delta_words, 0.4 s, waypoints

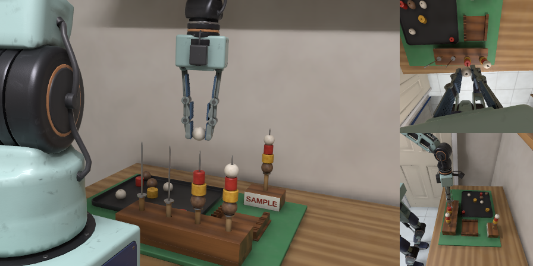R 5 163 778, -1 100 0, 99 0 -17, 27. Base. Camera 1256, 1 22 98, 100 -3 0

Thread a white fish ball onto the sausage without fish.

R right 3 down 13 near 3 tipaway 0 close 3 B500500500
